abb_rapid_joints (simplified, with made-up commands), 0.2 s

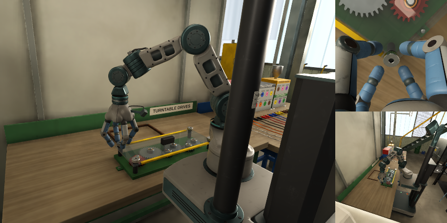R joints 42 -97 26 100 0 54 -30, 416 218 77, 1 1 -100, 9 100 1, 45, tips 0 -32 157, 32 0 157, 0 32 157, -32 0 157. Torso joints 583. Base. Camera -290 505 443, 77 -56 -30, -57 -82 6
MoveAbsJ [42.1,-96.8,25.7,99.7,0.1,53.9,-30.3], v10, fine, tool0;
g_MoveTo 45.1;
Set_thumb [0.0,-32.2,157.4];
Set_index [32.0,0.0,156.9];
Set_middle [0.0,31.9,157.3];
Set_ring [-31.7,0.0,157.0];
Set_torso [583.2];
Set_base [0.0,0.0,0.0];

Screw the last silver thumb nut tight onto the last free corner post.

MoveAbsJ [41.4,-96.3,25.6,100.0,0.2,54.2,-59.1], v20, fine, tool0;
Set_thumb [0.0,-31.5,156.8];
Set_index [31.5,0.0,157.1];
Set_middle [0.0,32.3,157.4];
Set_ring [-32.0,0.0,157.1];
